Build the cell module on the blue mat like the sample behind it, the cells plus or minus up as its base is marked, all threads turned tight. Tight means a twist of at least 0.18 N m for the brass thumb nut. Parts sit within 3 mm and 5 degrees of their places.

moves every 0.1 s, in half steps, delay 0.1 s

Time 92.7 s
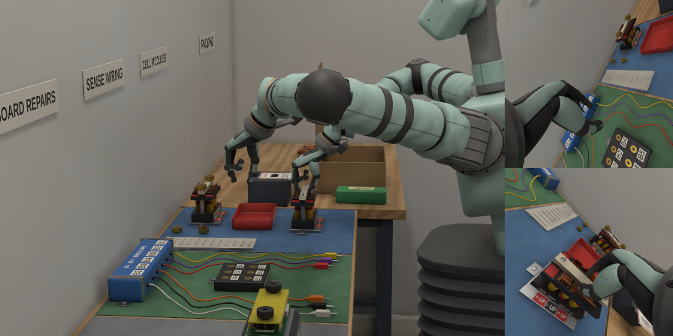C512 R529624764498600500401498515004t513528604i513551604m506537553e608558805 L492597680500600500585500447016t512481604i513441605m505464562e529543595

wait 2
R503498500t502513496i502487496
Rt501505498i501495498
Rt500499500i500501500
R502484499
R502468499t500499500i500501500
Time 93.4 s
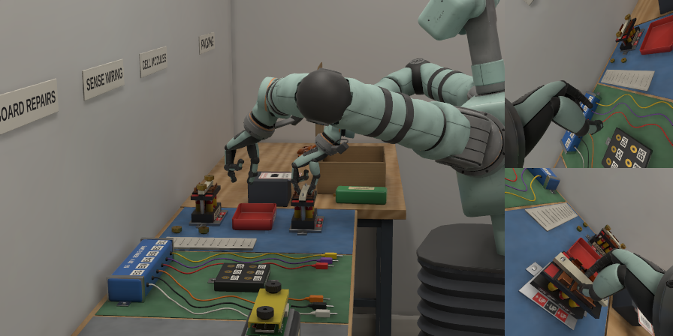C512 R529624764498600500401498515005t513527604i514552604m506537553e608558806 L492597680500600500585500447016t512481604i513441605m505464562e529543595

R502452499
R502442499
R503446498
R503456500
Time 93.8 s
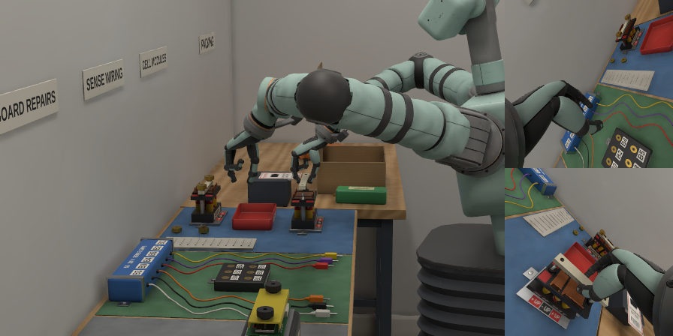C512 R529615764498600500401498515007t513526604i513553605m506537553e610553805 L492597680500600500585500447016t512481604i513441605m505464562e529543595

R503472500
R502488499
hold
Ri500499500
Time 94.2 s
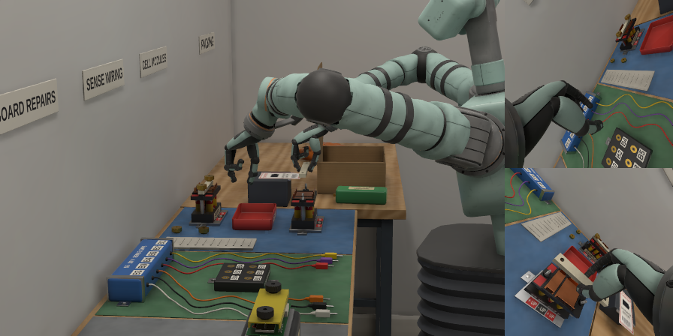C512 R529609764498600500401498515007t513526604i513553605m506537553e611550805 L492597680500600500585500447016t512481604i513441605m505464562e529543595

hold
B500500501
Ri500499499 B500500503
B500500506
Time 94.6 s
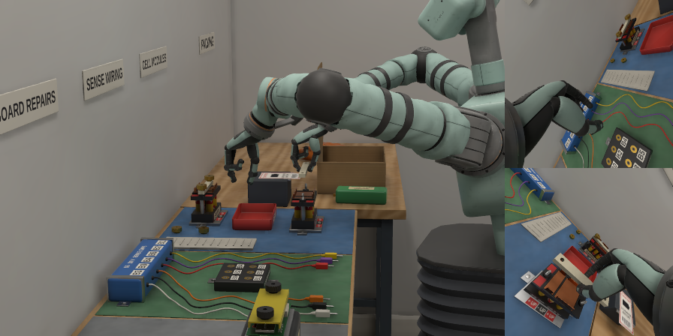C512 R529609763498600500401498515007t513526604i513553605m506537553e610550805 L492597680500600500585500447016t512481604i513441605m505464562e529543595

Ri500499499 B500500508
B500500510
B500500512
Ri500499500 B500500514
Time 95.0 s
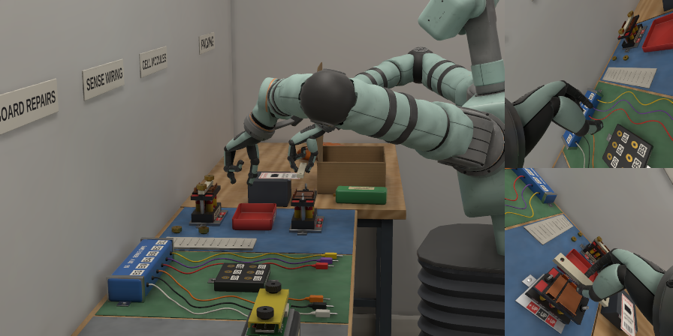C512 R527609761498600500401498513007t513526604i513553604m506537553e608550804 L491597677500600500586500449016t512481604i513441605m505464562e531543593

B500500515
B500500516
Rt500501500 B500500516
B500500516
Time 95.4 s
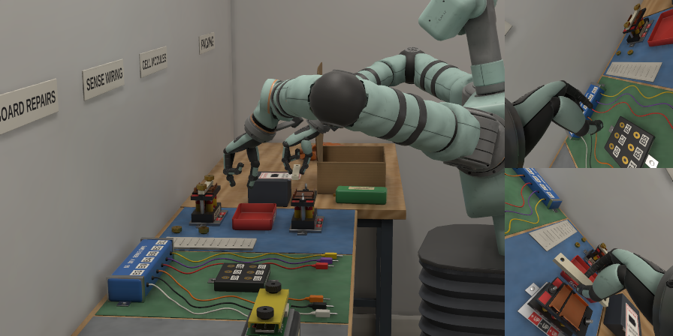C512 R523609756498600500400498508007t513526604i513553604m506537553e602550803 L491597670500600500588500453016t512481604i513441605m505464562e535543588

B500500516
Ri500499501 B500500516
B500500515
B500500513
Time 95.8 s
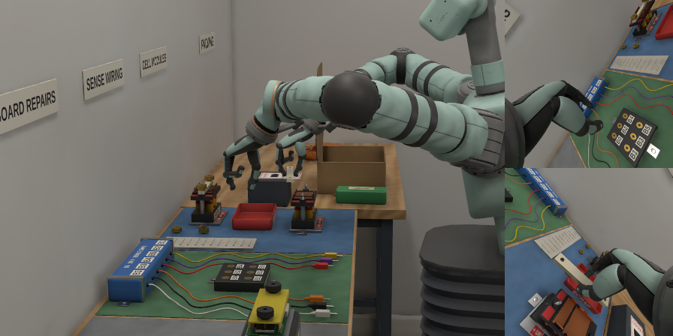C512 R519609750498600500400498503007t513526604i513553604m506537553e595550801 L492597663500600500590500457016t512481604i513441605m505464562e539543583

B500500511
Rt500501499i500498499 B500500509
B500500507
B500500504
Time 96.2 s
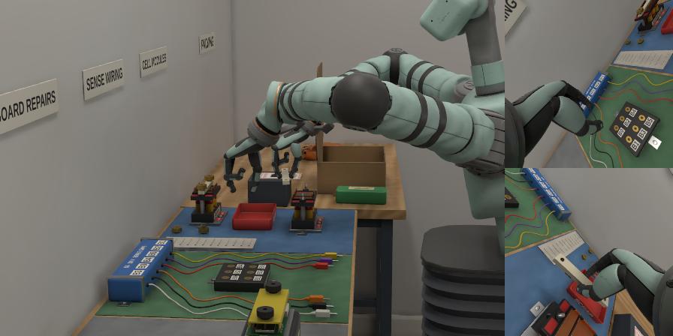C512 R516609746498600500400498500006t513526604i513553605m506537553e590550799 L492597657500600500592500461016t512481604i513441605m505464562e543543579

hold
Ri501499499 B500500501
B500500503
Rt500502500i501500499 B500500506
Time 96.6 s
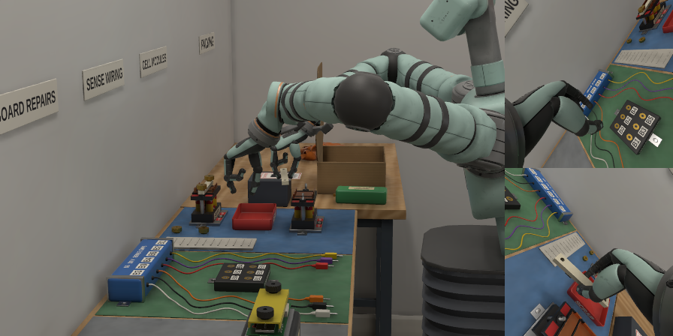C512 R516609745498600500400498499006t513526603i513552604m506537553e590550799 L492597657500600500592500461016t512481604i513441605m505464562e543543579

B500500509
Rt500501501i499501501m500499509 B500500511
Rt500505499i500496499m500499508 B500500512
Rt501509497i501490497m500500503 B500500514
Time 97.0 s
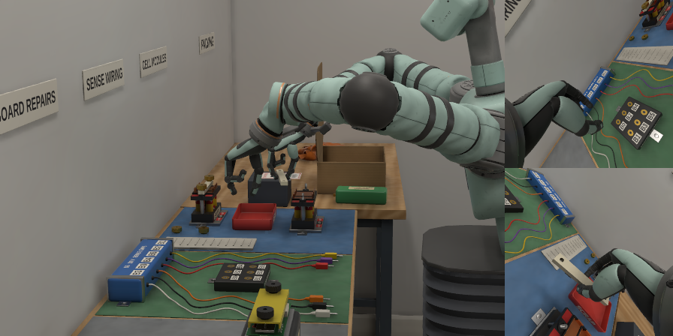C512 R514609742498600500400498497006t513526604i514554604m506537554e587550798 L493597653500600500593500464016t512481604i513441605m505464562e546543577

Rt501507498i501493498m500500497 B500500515
Rt500504499i500496499m500500497 B500500516
Rt500503500i500497500m500500497 B500500516
Rt500502500i500498500 B500500516
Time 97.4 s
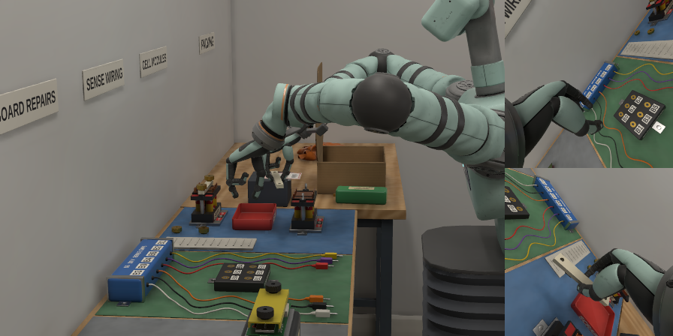C512 R511609736498600500400498492004t513528603i514552604m506536557e581550796 L494597647500600500595500468016t512481604i513441605m505464562e550543573

Rt500501500i500499500 B500500516
B500500515
Rt499500500i500499500m500500502 B500500514
Rm500500503 B500500512
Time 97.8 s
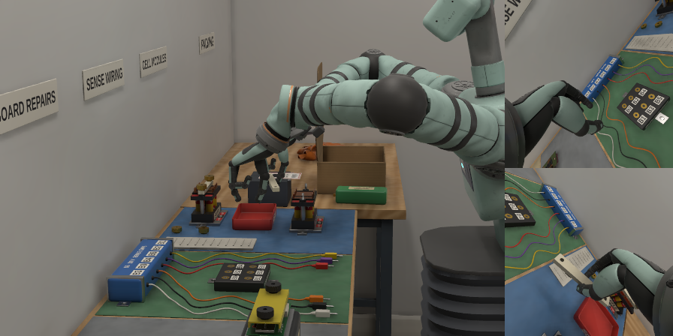C512 R508609729498600500401498487005t513527604i513553605m506537555e574550792 L496597639500600500596500473016t512481604i513441605m505464562e557543568

Ri499500500 B500500510
Rt501500500m500500503 B500500507
B500500505
hold
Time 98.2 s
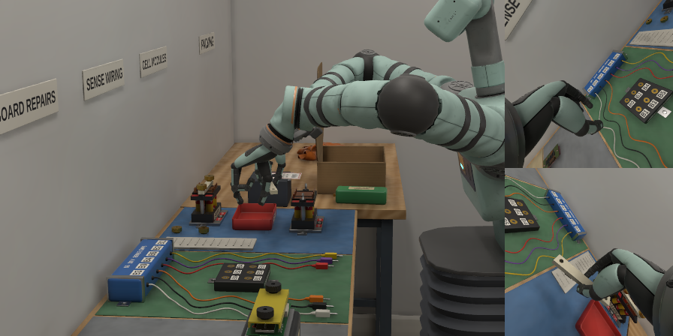C512 R506609726498600500401498484006t512526604i513554605m506536558e571550791 L497597635500600500597500476016t512481604i513441605m505464562e559543566

Rm499500501 B500500507
Rt499498500i500501500m499500501 B500500521
B500500538
Rt500498500m500500501 B500500550
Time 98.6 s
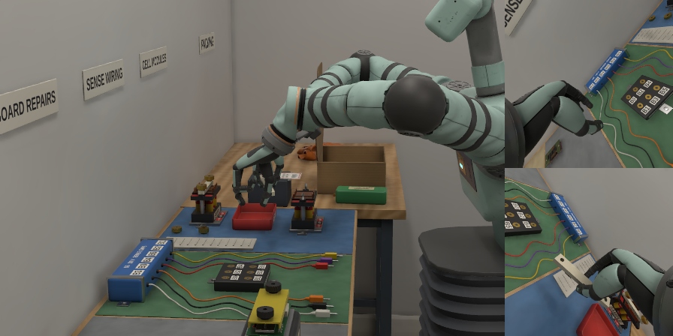C512 R505609722498600499402498481007t513526604i513554605m505536560e568550789 L498597631500600500598500479016t512481604i513441605m505464562e562543564

Rt500498500i500501500m500500502 B500500554
B500500548
B500500535
B500500516
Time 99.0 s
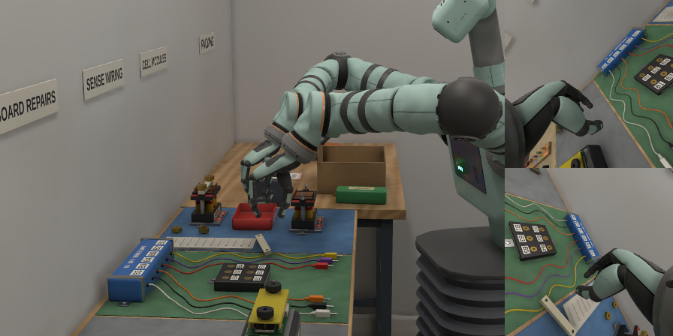C512 R499609701498600500406498466010t513523604i513555605m505536561e551550777 L506597610500600500600500494016t512481604i513441605m505464562e580543554

hold
hold
hold
hold
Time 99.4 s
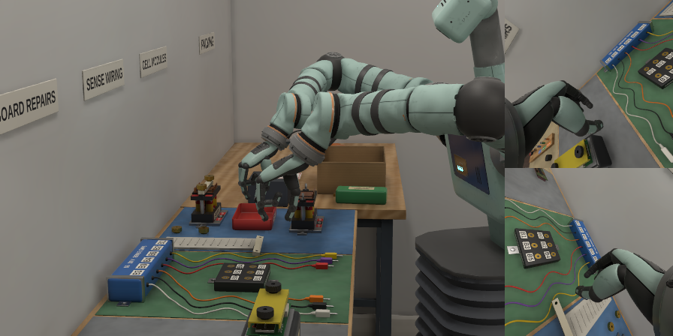C512 R498609697498600499407498463010t513523604i513556605m505536562e548550774 L508597607500600500600500497016t512481604i513441605m505464562e583543552

hold
Rt500499501i500501501m500500501
Rt500493501i500506501m500499507
Rt500484502i501518502m499510527
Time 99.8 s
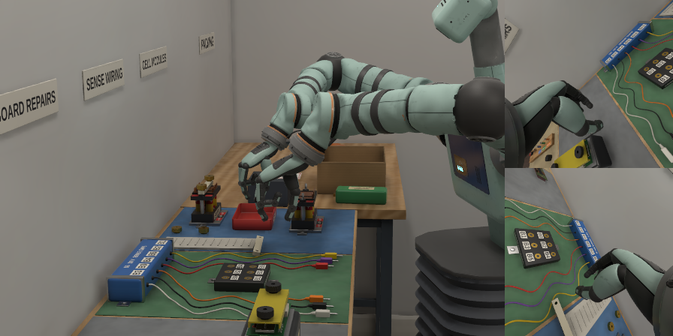C512 R498609697498600499407498463011t512523604i513556605m505536562e548550775 L508597606500600500600500497016t512481604i513441605m505464562e583543552

Rt500474500i505527500m498534540
Rt500473498i506522499m499546535
Ri505514498m501541517
Ri503508498m502526503
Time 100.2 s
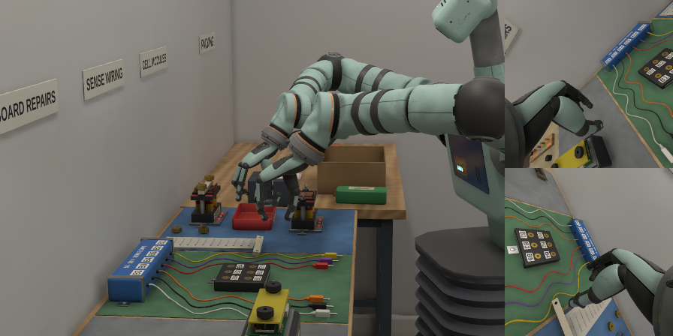C512 R498609697498600499407498463060t512499606i517581607m503563602e548550775 L508597607500600500600500497016t512481604i513441605m505464562e583543552

Ri502506498m502513499
hold
R498498507500504500500t500507501i501496501m500496500
R483504525500514500500t500513501i500489501m500488500
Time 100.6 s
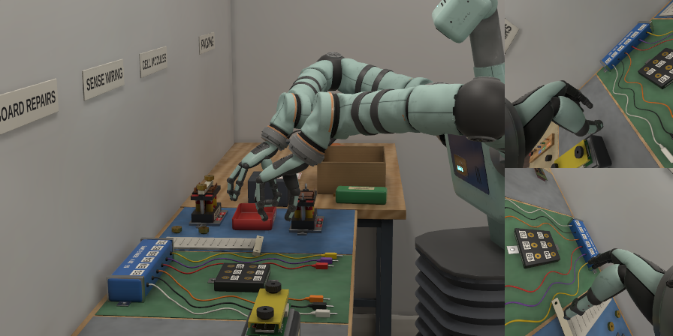C512 R498609697498600499407498463080t512490603i520589604m506589605e548550775 L508597607500600500600500497016t512481604i513441605m505464562e583543552

R467512547500526500500t500514501i500486501m500488500
R452518566500540500500t500511500i500489500m500489500
R439522583500550500500t500511500i500490500m500488500
R434524592500554500500t500511500i500489500m500488500
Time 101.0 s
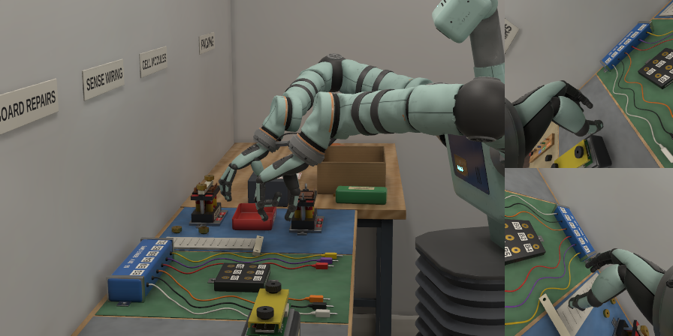C512 R491612707499600499402499482059t513504605i520575606m505576605e549552776 L508597607500600500600500497016t512481604i513441605m505464562e583543552

R430526594500556500500t500505500m500495500
R429528595500558500500t500504500i500496500m500495500
R427526596503558500500m500498500e478518477
R427526596503558500500t500499500i500499500m500499500e471520467
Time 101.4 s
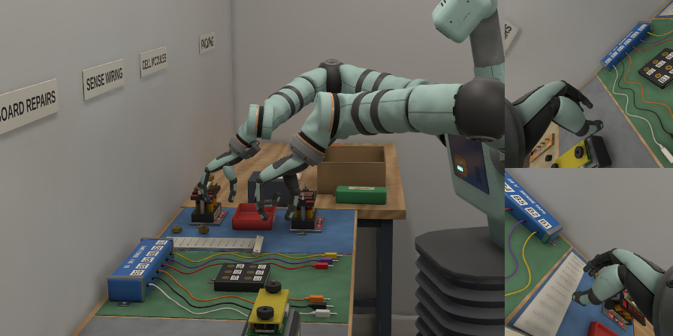C512 R475618727500600499403500524040t513513605i520565606m505566605e548555776 L508597607500600500600500497016t512481604i513441605m505464562e583543552

R429526595501558502500t500501500i500498500m500499500e469522461
R433528587501556502500i500499500e465534453
R439530573501552502500e459544441
R456536545501542502500
